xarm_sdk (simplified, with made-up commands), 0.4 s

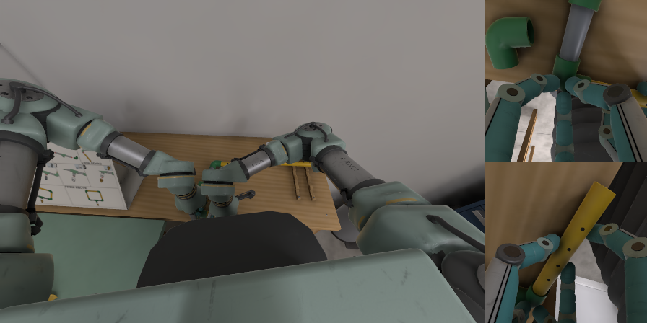R 294 22 20, -2 -1 -100, -96 29 2, 35, tips 0 -16 148, 30 14 148, -22 16 146. L 325 121 38, 1 0 -100, 50 -87 1, 10, tips 0 8 145, 12 -10 147, -12 -10 147. Base. Head -7 53. Camera 97 -11 601, 60 -7 -80, -12 -99 0
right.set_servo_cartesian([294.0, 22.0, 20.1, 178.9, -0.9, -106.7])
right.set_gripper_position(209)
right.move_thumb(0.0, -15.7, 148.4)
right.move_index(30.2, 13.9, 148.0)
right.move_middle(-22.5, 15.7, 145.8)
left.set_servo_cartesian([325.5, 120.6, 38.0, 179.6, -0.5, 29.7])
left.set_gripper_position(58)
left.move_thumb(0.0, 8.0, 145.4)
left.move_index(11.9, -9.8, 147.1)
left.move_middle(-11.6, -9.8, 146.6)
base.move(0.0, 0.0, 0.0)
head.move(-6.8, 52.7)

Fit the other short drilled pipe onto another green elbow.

right.set_servo_cartesian([296.2, 22.3, 19.9, 179.1, 0.0, -106.5])
right.set_gripper_position(121)
right.move_thumb(0.0, 14.0, 131.5)
right.move_index(19.2, -6.3, 140.4)
right.move_middle(-26.9, -2.2, 142.8)
left.set_servo_cartesian([323.4, 120.7, 27.1, 179.9, -0.1, 29.7])
left.set_gripper_position(0)
left.move_thumb(0.0, 3.5, 143.7)
left.move_index(2.9, -2.2, 142.5)
left.move_middle(-4.9, -2.8, 142.9)
head.move(-6.9, 52.7)
